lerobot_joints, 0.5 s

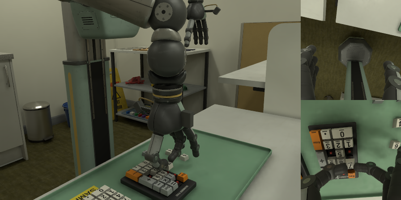R joints 85 53 -106 71 -69 4 26, 568 -447 43, 0 2 -100, 13 99 2, 10, tips 0 -15 129, 23 91 138, 0 12 130, -23 82 143. L joints 127 27 -110 128 -68 24 -81, 400 96 276, 0 0 -100, 0 -100 0, 126, tips 0 76 145, 23 -74 147, 0 -74 147, -23 -74 147. Torso joints 705. Base. Camera 799 -882 327, -51 81 -27, 85 53 -2
{"right_j1.pos": 84.8, "right_j2.pos": 53.3, "right_j3.pos": -105.9, "right_j4.pos": 71.2, "right_j5.pos": -69.3, "right_j6.pos": 4.1, "right_j7.pos": 26.2, "right_grip.pos": 8, "right_thumb_x.pos": 0.0, "right_thumb_y.pos": -15.1, "right_thumb_z.pos": 129.2, "right_index_x.pos": 23.0, "right_index_y.pos": 91.3, "right_index_z.pos": 138.4, "right_middle_x.pos": 0.0, "right_middle_y.pos": 12.2, "right_middle_z.pos": 130.3, "right_ring_x.pos": -23.0, "right_ring_y.pos": 82.0, "right_ring_z.pos": 142.6, "left_j1.pos": 126.8, "left_j2.pos": 27.4, "left_j3.pos": -110.3, "left_j4.pos": 127.7, "left_j5.pos": -68.2, "left_j6.pos": 24.1, "left_j7.pos": -80.9, "left_grip.pos": 100, "left_thumb_x.pos": 0.0, "left_thumb_y.pos": 75.7, "left_thumb_z.pos": 144.9, "left_index_x.pos": 23.0, "left_index_y.pos": -74.1, "left_index_z.pos": 146.5, "left_middle_x.pos": 0.0, "left_middle_y.pos": -74.1, "left_middle_z.pos": 146.5, "left_ring_x.pos": -23.0, "left_ring_y.pos": -74.1, "left_ring_z.pos": 146.5, "t1.pos": 704.8, "forward.pos": 0.0, "left.pos": 0.0, "turn_left.pos": 0.0}

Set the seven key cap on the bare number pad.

{"right_j1.pos": 83.8, "right_j2.pos": 52.9, "right_j3.pos": -106.0, "right_j4.pos": 70.4, "right_j5.pos": -68.4, "right_j6.pos": 4.1, "right_j7.pos": 25.4, "right_grip.pos": 0, "right_thumb_x.pos": 0.0, "right_thumb_y.pos": -12.1, "right_thumb_z.pos": 126.8, "right_index_x.pos": 23.0, "right_index_y.pos": 91.6, "right_index_z.pos": 138.6, "right_middle_x.pos": 0.0, "right_middle_y.pos": 8.1, "right_middle_z.pos": 127.9, "right_ring_x.pos": -23.0, "right_ring_y.pos": 82.1, "right_ring_z.pos": 142.5, "left_j1.pos": 126.8, "left_j2.pos": 27.4, "left_j3.pos": -110.3, "left_j4.pos": 127.7, "left_j5.pos": -68.2, "left_j6.pos": 24.1, "left_j7.pos": -80.9, "left_grip.pos": 100, "left_thumb_x.pos": 0.0, "left_thumb_y.pos": 75.7, "left_thumb_z.pos": 144.9, "left_index_x.pos": 23.0, "left_index_y.pos": -74.1, "left_index_z.pos": 146.5, "left_middle_x.pos": 0.0, "left_middle_y.pos": -74.1, "left_middle_z.pos": 146.5, "left_ring_x.pos": -23.0, "left_ring_y.pos": -74.1, "left_ring_z.pos": 146.5, "t1.pos": 704.8, "forward.pos": 0.0, "left.pos": 0.0, "turn_left.pos": 0.0}
